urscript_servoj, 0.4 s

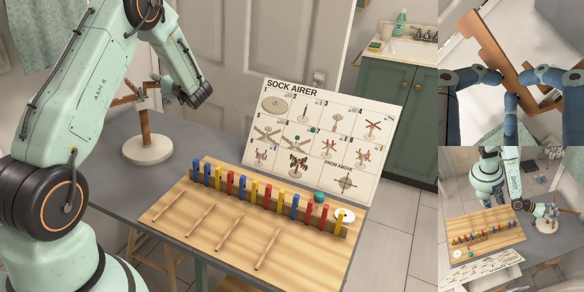R joints 20 40 103 112 60 102, 661 -29 1068, 78 57 -27, -63 71 -33, 23, tips 0 -21 132, 17 9 132, -16 9 132. Torso joints 315. Base. Camera -402 -337 1540, 83 10 -55, 12 -99 0
servoj([0.3472, 0.6931, 1.8033, 1.9519, 1.0530, 1.7803])
rq_move(213)
set_thumb([0.000, -0.021, 0.132])
set_index([0.017, 0.009, 0.132])
set_middle([-0.016, 0.009, 0.132])
set_torso([0.315])
set_base([0.000, 0.000, 0.0000])

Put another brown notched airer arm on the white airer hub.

servoj([0.3359, 0.7133, 1.7709, 1.9506, 1.0353, 1.7924])
rq_move(240)
set_thumb([0.000, -0.017, 0.130])
set_index([0.008, 0.005, 0.127])
set_middle([-0.010, 0.006, 0.129])
set_base([0.000, 0.000, -0.0004])
